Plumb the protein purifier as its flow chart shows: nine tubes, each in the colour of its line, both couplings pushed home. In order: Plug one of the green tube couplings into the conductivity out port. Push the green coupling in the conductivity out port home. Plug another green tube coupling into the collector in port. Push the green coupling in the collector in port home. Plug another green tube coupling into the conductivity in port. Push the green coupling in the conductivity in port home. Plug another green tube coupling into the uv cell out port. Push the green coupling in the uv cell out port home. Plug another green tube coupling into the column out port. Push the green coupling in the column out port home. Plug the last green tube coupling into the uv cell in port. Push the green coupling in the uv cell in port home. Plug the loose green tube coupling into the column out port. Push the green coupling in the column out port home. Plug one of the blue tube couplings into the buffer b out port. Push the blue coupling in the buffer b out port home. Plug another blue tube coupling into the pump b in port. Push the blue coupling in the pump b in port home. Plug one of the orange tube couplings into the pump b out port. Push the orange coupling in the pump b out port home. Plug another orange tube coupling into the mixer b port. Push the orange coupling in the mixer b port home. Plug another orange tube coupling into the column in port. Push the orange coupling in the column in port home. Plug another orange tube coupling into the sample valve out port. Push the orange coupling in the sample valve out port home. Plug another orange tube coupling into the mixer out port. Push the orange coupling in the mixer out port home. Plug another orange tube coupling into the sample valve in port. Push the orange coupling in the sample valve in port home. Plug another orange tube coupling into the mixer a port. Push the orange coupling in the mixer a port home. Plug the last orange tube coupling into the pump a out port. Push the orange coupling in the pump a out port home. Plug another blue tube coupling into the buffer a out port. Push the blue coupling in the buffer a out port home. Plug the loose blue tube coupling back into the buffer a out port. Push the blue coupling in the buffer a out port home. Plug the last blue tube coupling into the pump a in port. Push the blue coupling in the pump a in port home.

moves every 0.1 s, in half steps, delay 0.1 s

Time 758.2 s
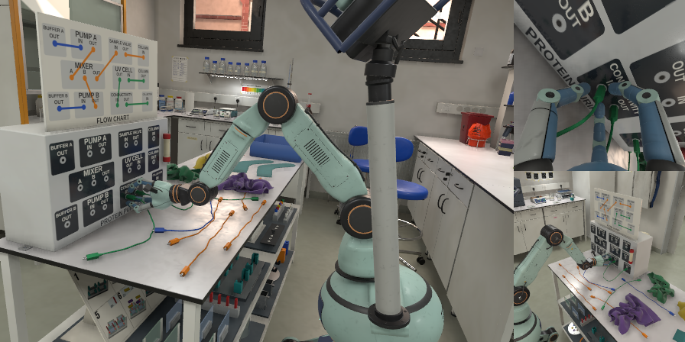C515 R408600510406523527513452587032t500476646i521512646m480512647e518516483

R544458471509496492500
R558460445523488478500
R554472430533482468500
R536482425538478465500
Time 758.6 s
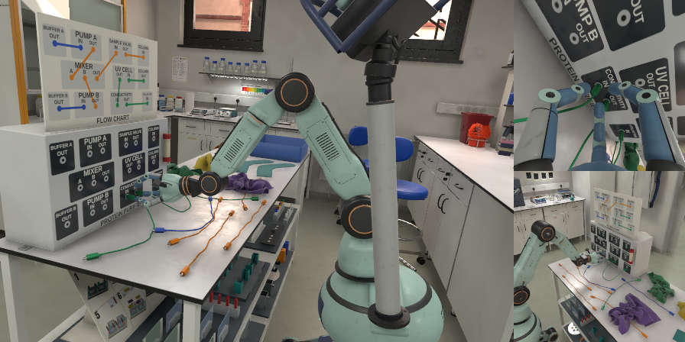C515 R419592502408530524503441581032t500476646i521513646m479512647e528507479

R517492424538472465500
R503496426534468466500
R496496431534466469500
R492498432533462470500
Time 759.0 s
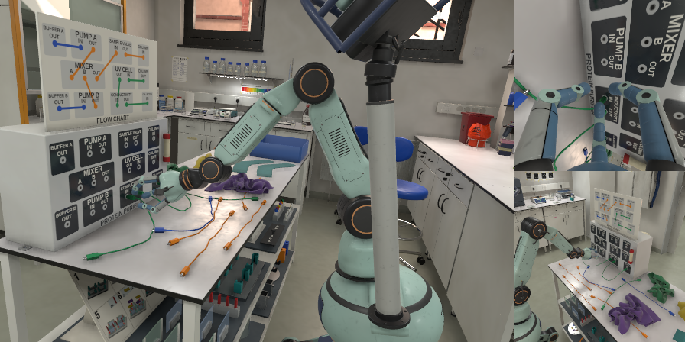C515 R422591485413546516471425559032t500476646i520513646m479512647e537501474

R489498435530460473500
R488500436528458475500
R485502436526454478500
R482504436523450480500
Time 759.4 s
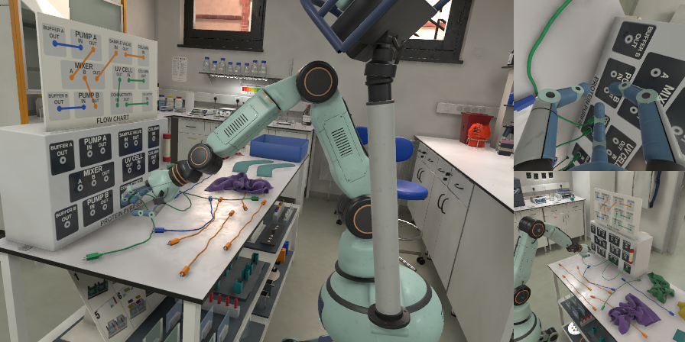C515 R420591471420560503443423528032t500476646i520513646m479512647e538500472

R482506442520452483500
R482506442517452489500
R481506440513452493500
R478510435510448496500
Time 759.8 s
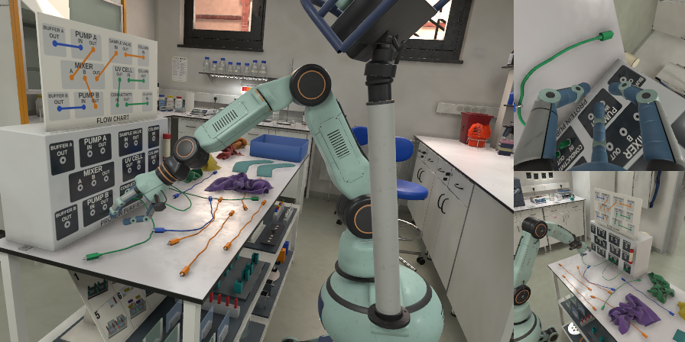C515 R417593458429569486431428494032t500476646i520513646m479512647e534502472

R476520433509446497500
R476532436507450499500
R478540446504456499500
R485544465501468499500
